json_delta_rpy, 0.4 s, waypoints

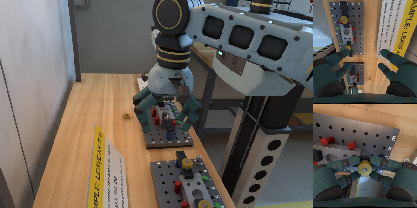R 312 -111 71, 0 0 -100, 16 -99 0, 17, tips 19 -16 109, 19 17 109, -19 16 109, -19 -16 109. L 403 300 251, 0 0 -100, 100 -1 0, 64, tips 19 40 124, 19 -39 124, -19 -40 124, -19 40 124. Base. Camera 513 667 516, -20 -84 -50, -98 18 9

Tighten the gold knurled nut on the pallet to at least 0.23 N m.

{"right": {"position": {"x": 0.5, "y": 0.0, "z": -0.1}, "rotation": {"roll": 0.0, "pitch": 0.1, "yaw": 66.2}, "thumb": {"thumb_x": 0.0, "thumb_y": 0.5, "thumb_z": -0.2}, "index": {"index_x": 0.0, "index_y": 0.2, "index_z": 0.1}, "middle": {"middle_x": 0.0, "middle_y": 0.7, "middle_z": 0.1}, "ring": {"ring_x": 0.0, "ring_y": 0.1, "ring_z": 0.1}}, "left": {"position": {"x": 0.1, "y": 0.0, "z": 0.1}, "thumb": {"thumb_x": 0.0, "thumb_y": 0.2, "thumb_z": 0.0}, "middle": {"middle_x": 0.0, "middle_y": 0.3, "middle_z": -0.2}, "ring": {"ring_x": 0.0, "ring_y": 0.4, "ring_z": 0.2}}, "base": {"forward": 0.1, "left": -0.1, "turn_left": 0.0}}
